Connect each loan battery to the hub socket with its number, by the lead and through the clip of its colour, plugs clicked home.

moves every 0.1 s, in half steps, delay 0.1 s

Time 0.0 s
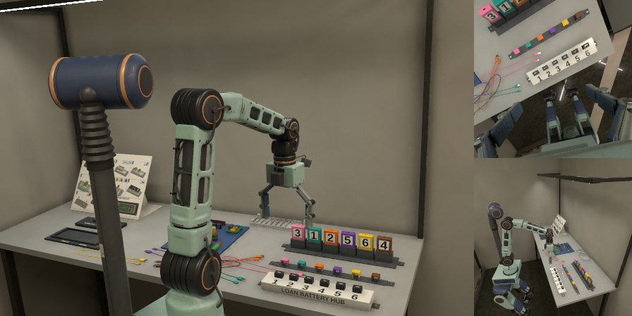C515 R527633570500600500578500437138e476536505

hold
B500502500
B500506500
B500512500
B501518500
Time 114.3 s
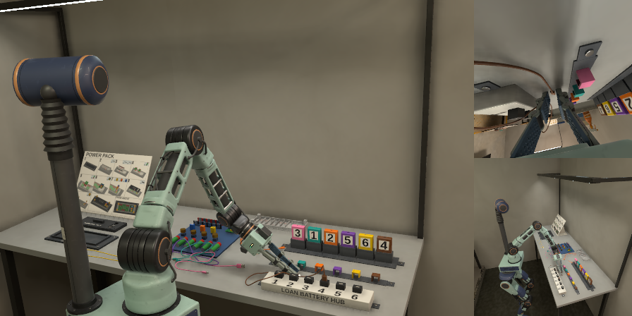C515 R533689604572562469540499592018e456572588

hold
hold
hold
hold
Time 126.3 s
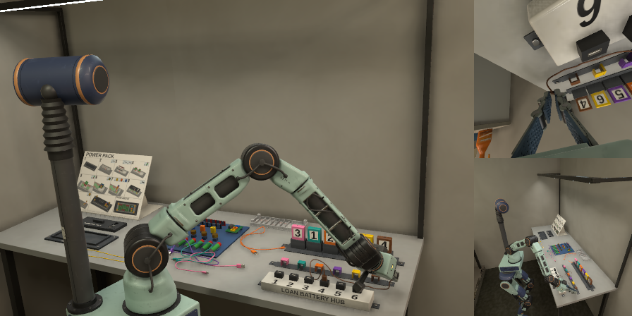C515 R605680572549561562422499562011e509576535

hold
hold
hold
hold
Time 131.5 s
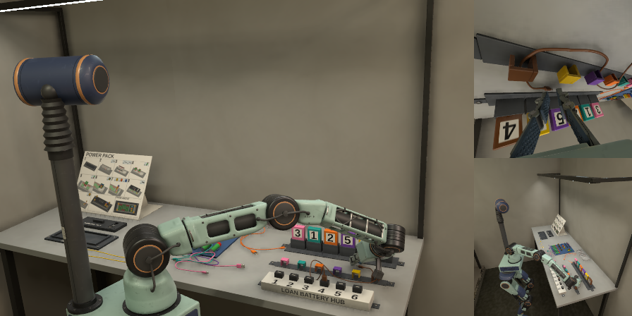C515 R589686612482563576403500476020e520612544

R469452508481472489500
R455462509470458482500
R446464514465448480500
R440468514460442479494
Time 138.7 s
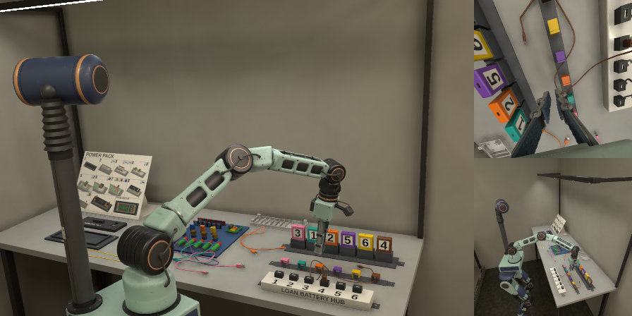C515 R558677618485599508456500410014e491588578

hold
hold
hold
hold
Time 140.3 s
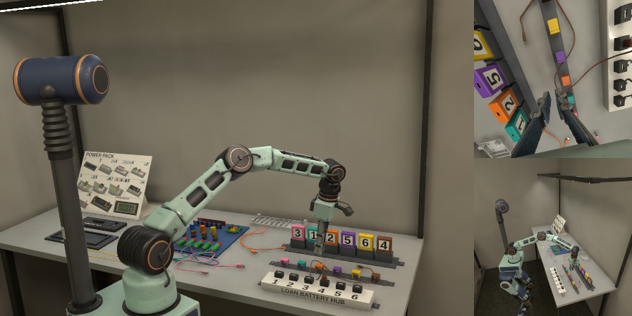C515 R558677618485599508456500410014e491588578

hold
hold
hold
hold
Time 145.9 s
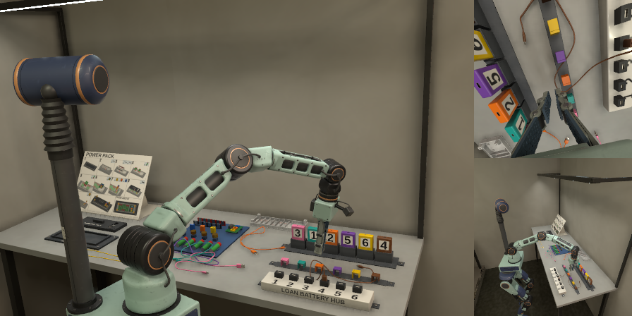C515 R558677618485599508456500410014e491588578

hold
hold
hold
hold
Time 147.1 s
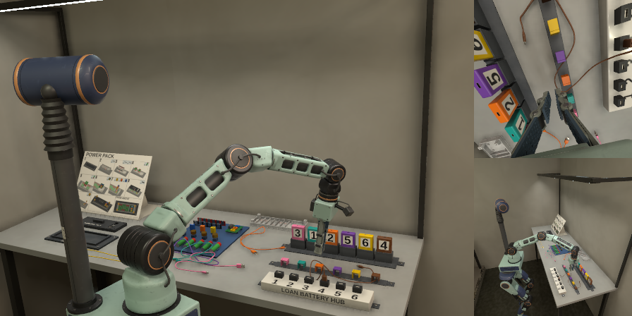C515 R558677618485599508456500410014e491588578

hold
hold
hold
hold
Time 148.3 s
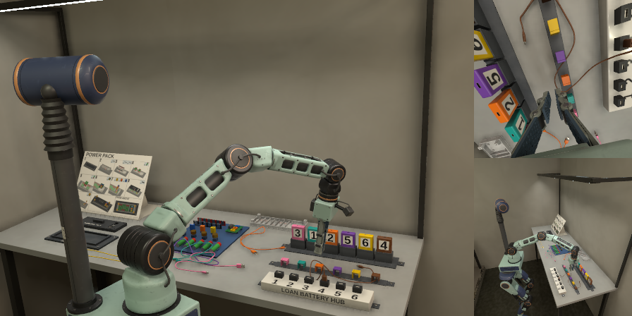C515 R558677618485599508456500410014e491588578

R502508491497500495500
R503514484495500490500
R502514483496500489500
R503512481497500492500
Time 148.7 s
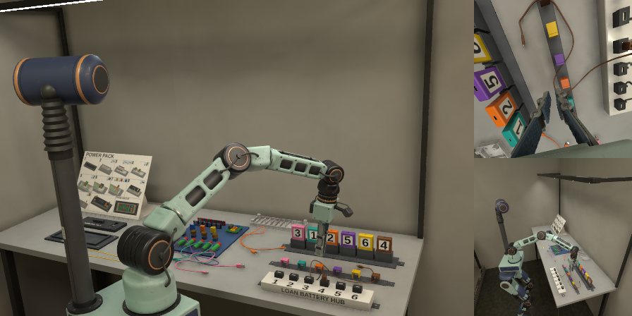C515 R558679616489599505456500410014e488586579

R502516489497500495500
R501516498
R502512504
R503508508
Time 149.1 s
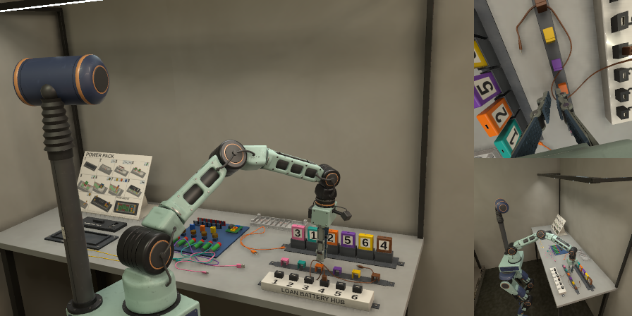C515 R559682615493600504456500410014e487586580

R503518505
R502530501
R500522500
hold
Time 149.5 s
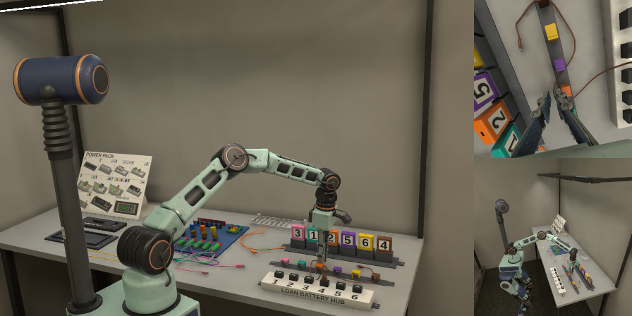C515 R559686616493600504456500410014e488589581

hold
R500500500500500500486
hold
hold
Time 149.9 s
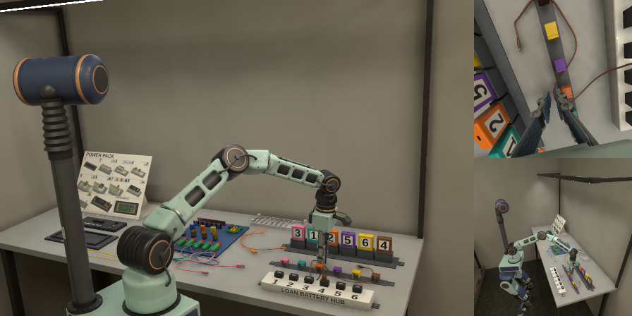C515 R559687616493600504456500410007e488589581

R500500500
hold
hold
hold
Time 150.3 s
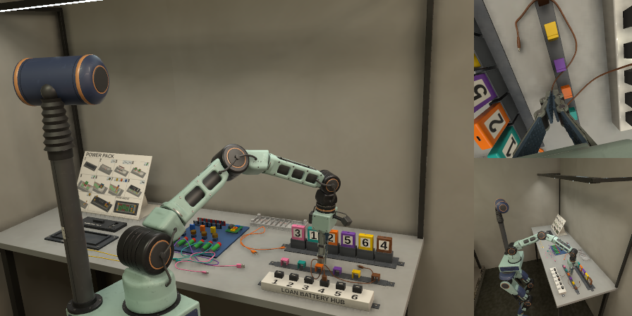C515 R559687616493600504456500410002e488589581

hold
hold
R500484500
R496468499500498500500
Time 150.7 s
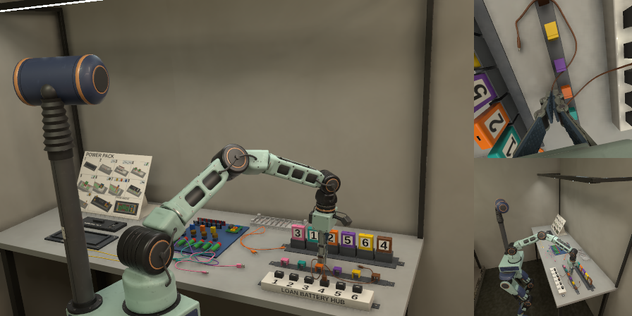C515 R559686616493600504456500410002e488588581

R487458494500488500500
R475458486500476500500
R454474473500452500500
R437494463499432502500
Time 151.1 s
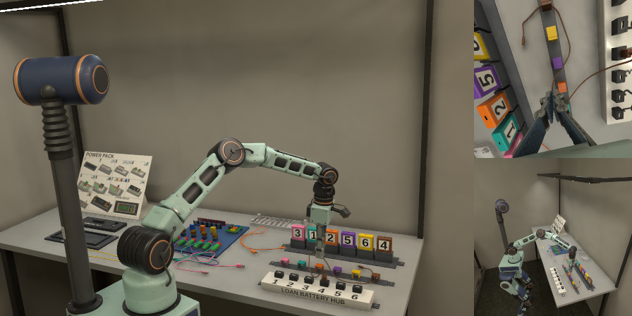C515 R555678613493600504468501405002e483578579

R436512460499428502500
R445522465499434502500e474468490
R460534473499448502500
R475542480499462502500
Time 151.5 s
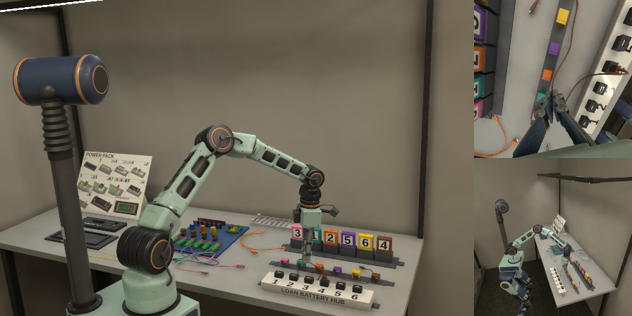C515 R543681605492600500519501402002e477570576

R488540489500478500500
R498532496500492500510
R501516498
hold
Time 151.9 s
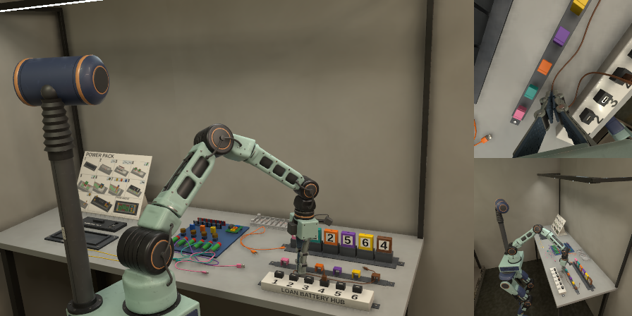C515 R540689603492600498533501405005e478572577

hold
R500496500
R500482500
R502462501500502500500
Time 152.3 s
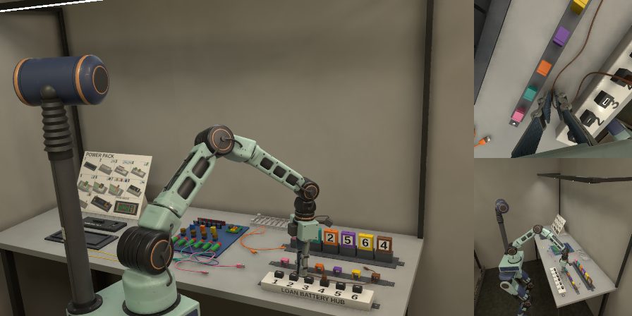C515 R540688603492600498532501405012e478571576

R505440504500510500500
R512428505500522500506
R526428510500536500500
R542434513500548500500
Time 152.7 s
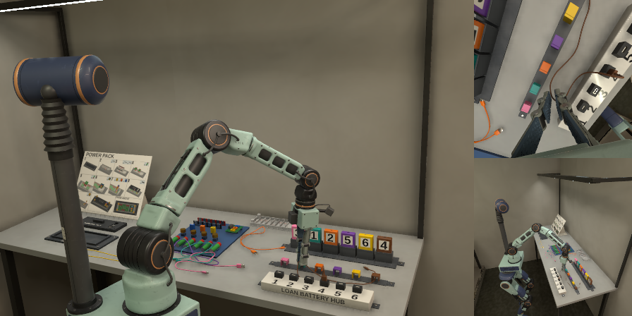C515 R542675604492600499521501402014e475567574

R552448514499556502500
R552464514499554502500
R532482509500534500500
R509496502
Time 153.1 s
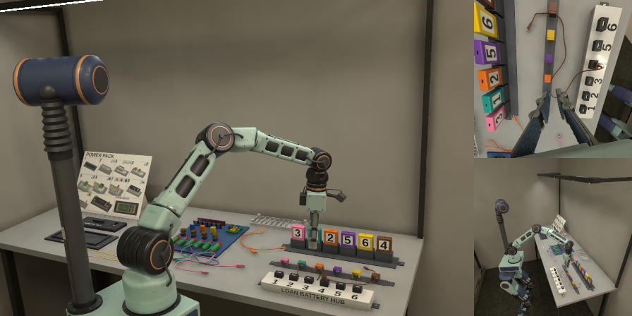C515 R553664607492600501483500402018e480571574

hold
hold
hold
hold
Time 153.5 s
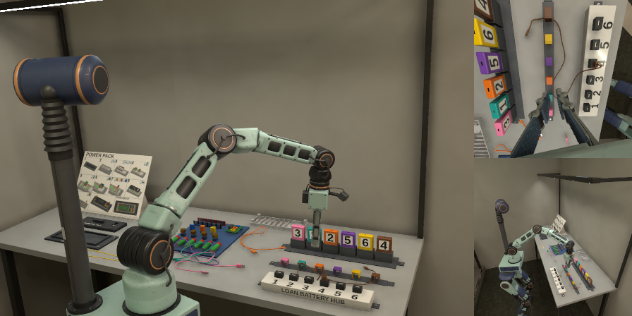C515 R553664607492600502481500402018e480571574

hold
hold
hold
hold
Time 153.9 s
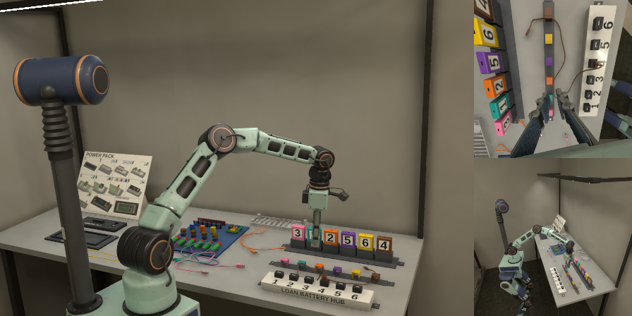C515 R553664607492600502481500402018e480571574

hold
hold
hold
hold
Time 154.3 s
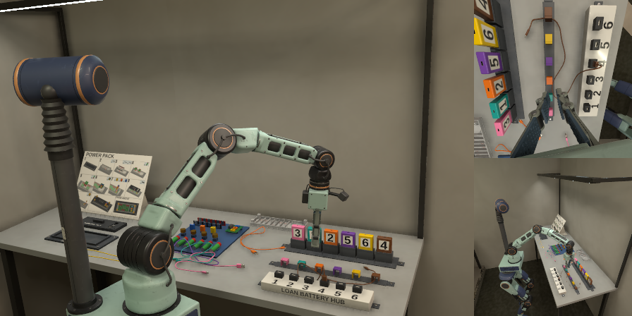C515 R553664607492600502481500402018e480571574

hold
hold
hold
hold
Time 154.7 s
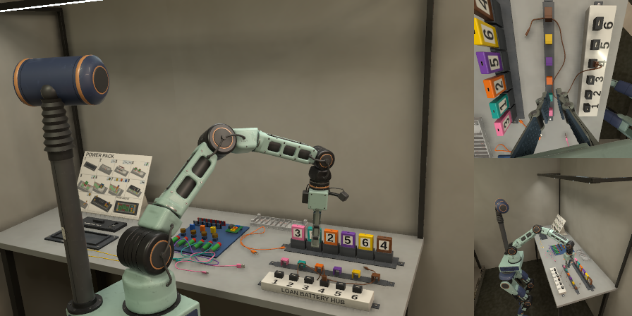C515 R553664607492600502481500402018e480571574

hold
hold
hold
hold
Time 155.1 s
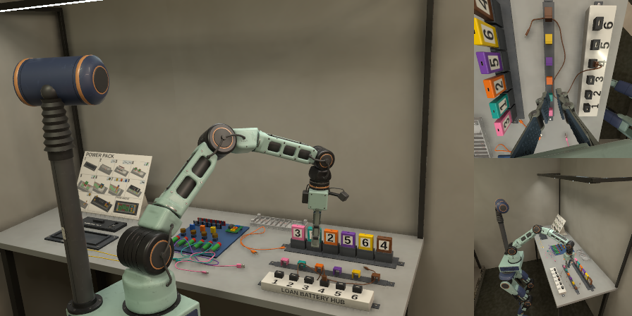C515 R553664607492600502481500402018e480571574

hold
hold
hold
hold
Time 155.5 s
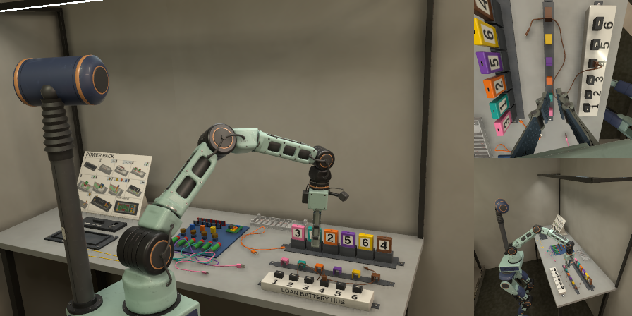C515 R553664607492600502481500402018e480571574

hold
hold
hold
hold
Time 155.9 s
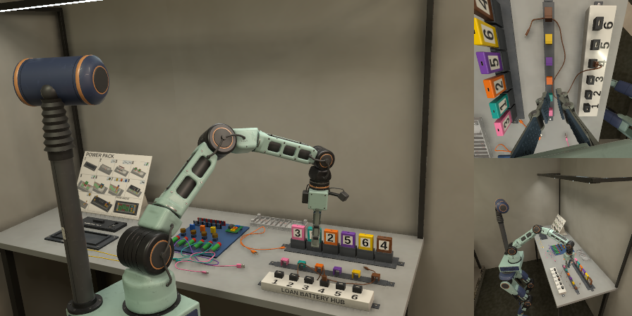C515 R553664607492600502481500402018e480571574

hold
hold
hold
hold
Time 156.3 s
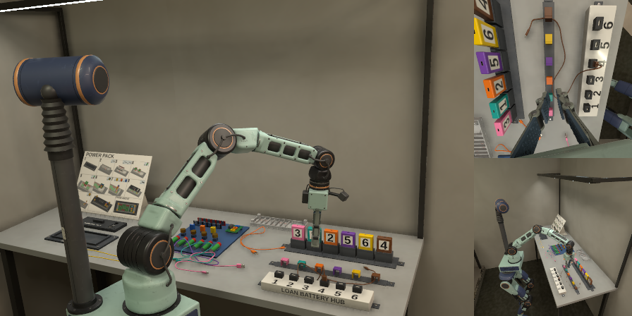C515 R553664607492600502481500402018e480571574

hold
hold
hold
B500499500
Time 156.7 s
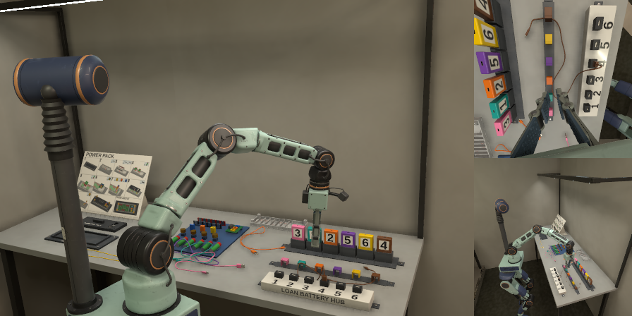C515 R553664607492600502481500402018e480571574

B501495500
B503489500
B505482500
B506476500
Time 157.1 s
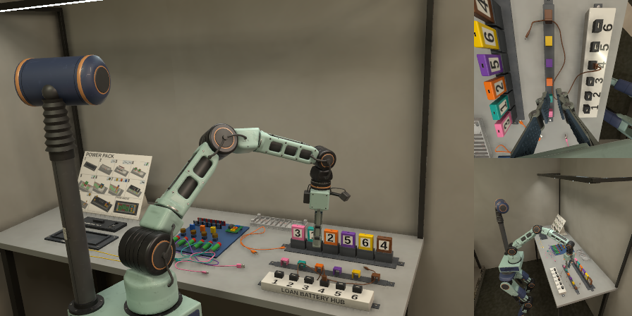C515 R556664606492600502481500402018e484571572

B507471500
B507468500
B508467500
B508467500
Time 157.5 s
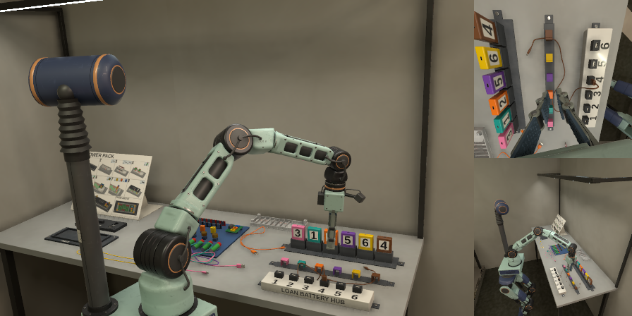C515 R568664600492600502481500402018e497571566

B508469500
B507472500
B506476500
B505481501
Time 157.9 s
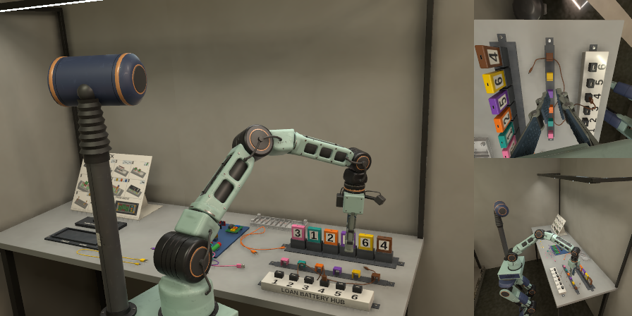C515 R581664594492600502481500402018e509571561

R500500500 B503487501
hold
hold
hold
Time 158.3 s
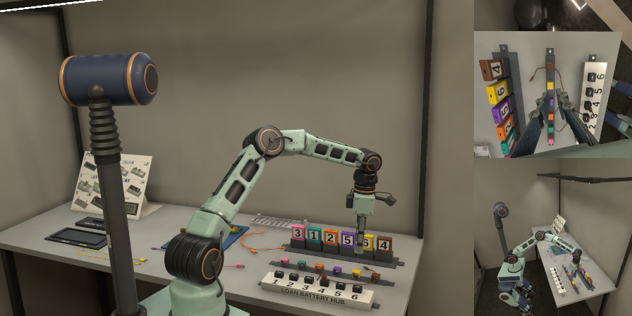C515 R585664592492600502481500402018e512571559

hold
hold
hold
hold
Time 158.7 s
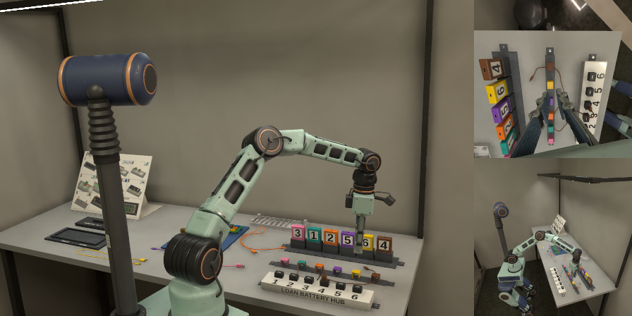C515 R584664592492600502481500402018e512571559

hold
R507506504502508507500
R513514509505520515500
R525526514509534526500
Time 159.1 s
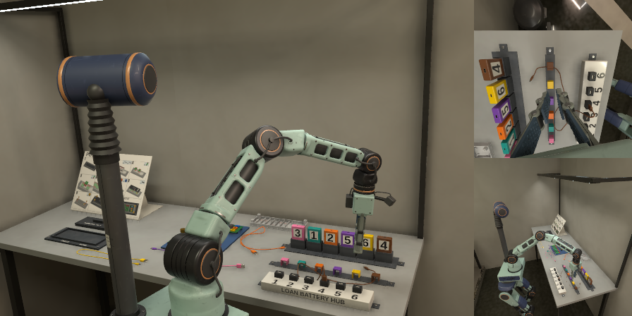C515 R585665593489599503477501403018e516575559

R533532521515546534500
R540540521523556541500
R541542520528560543500
R539540516531558538500
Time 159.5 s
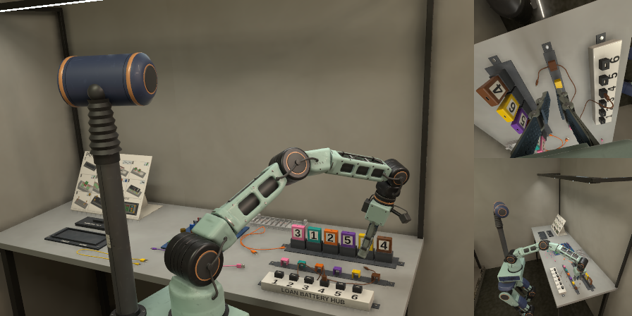C515 R593672597467592523443501418018e537595550

R535536515530552529500
R524526513524540521500
R516518509518528513500
R509510505510514506500
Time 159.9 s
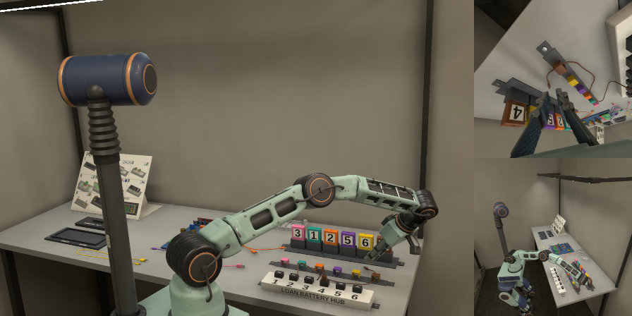C515 R599679600462577552419500441018e544602542

hold
hold
hold
hold
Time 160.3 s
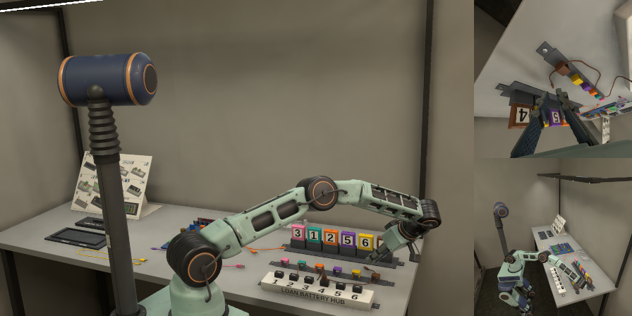C515 R600680600463575555417500444018e545602541

hold
hold
hold
hold
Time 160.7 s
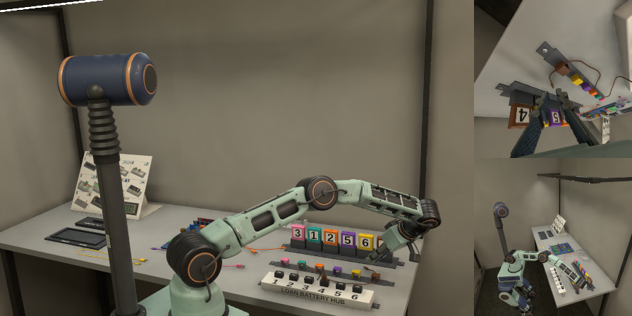C515 R600680600463575555417500444018e545602541

hold
hold
hold
hold
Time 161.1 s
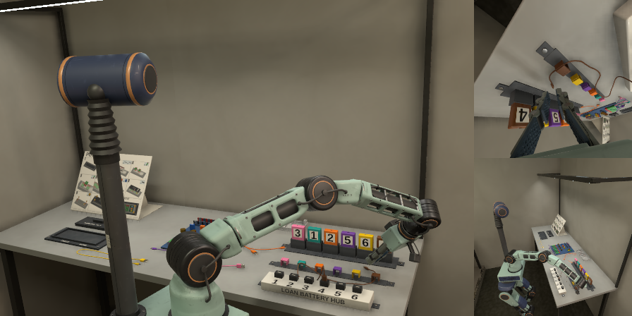C515 R600680600463575555417500444018e545602541

hold
hold
hold
hold
